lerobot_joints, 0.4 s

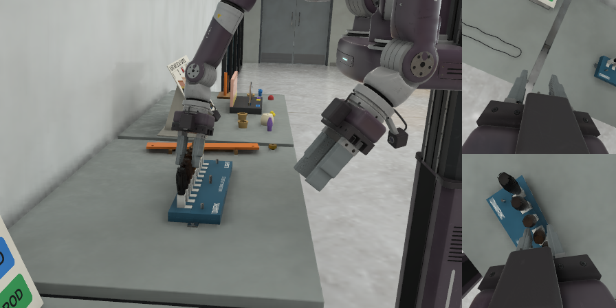R joints -22 80 -2 77 -128 -20 81, 513 58 100, 9 33 -94, 95 -31 -1, 32. L joints 78 33 33 117 -60 -40 -4, 251 483 231, 60 15 -78, 26 -97 1, 46. Torso joints 890. Base. Camera 327 1191 474, 7 -95 -29, -100 -8 3
{"right_j1.pos": -21.8, "right_j2.pos": 79.8, "right_j3.pos": -1.9, "right_j4.pos": 77.0, "right_j5.pos": -127.9, "right_j6.pos": -20.0, "right_j7.pos": 81.5, "right_grip.pos": 34, "left_j1.pos": 77.7, "left_j2.pos": 32.8, "left_j3.pos": 33.4, "left_j4.pos": 117.2, "left_j5.pos": -59.6, "left_j6.pos": -40.1, "left_j7.pos": -4.2, "left_grip.pos": 49, "t1.pos": 889.8, "forward.pos": 0.0, "left.pos": 0.0, "turn_left.pos": 0.0}

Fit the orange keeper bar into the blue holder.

{"right_j1.pos": -21.8, "right_j2.pos": 79.7, "right_j3.pos": -1.9, "right_j4.pos": 77.1, "right_j5.pos": -127.9, "right_j6.pos": -19.9, "right_j7.pos": 81.5, "right_grip.pos": 40, "left_j1.pos": 77.8, "left_j2.pos": 32.7, "left_j3.pos": 33.4, "left_j4.pos": 117.3, "left_j5.pos": -59.6, "left_j6.pos": -40.1, "left_j7.pos": -4.2, "left_grip.pos": 49, "t1.pos": 889.7, "forward.pos": 0.0, "left.pos": 0.0, "turn_left.pos": 0.0}
